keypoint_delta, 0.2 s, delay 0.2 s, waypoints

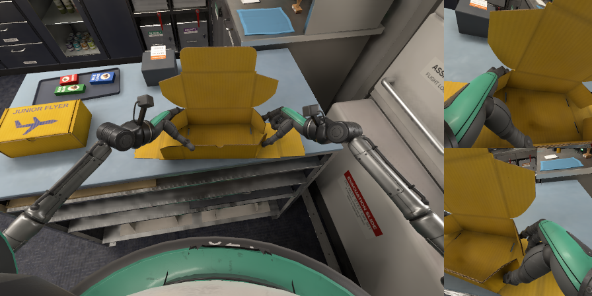R 124 509 386, -71 71 -1, -1 1 100, 51, tips 14 2 125, 14 93 127, 6 43 70, -10 41 62, -21 40 57. L -92 504 383, 80 60 4, 21 -21 -95, 96, tips 17 33 109, 21 -126 110, 4 -127 112, -13 -127 108, -30 -123 86. Base. Head 4 56. Camera 557, 0 84 54, 100 0 0

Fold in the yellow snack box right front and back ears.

R444502500500498510501499492t501506500i500494501m500500497r500501497l500501498 L500509498498504506500499498t484488505i500501502m500500499r500500500l501501500 B501500500
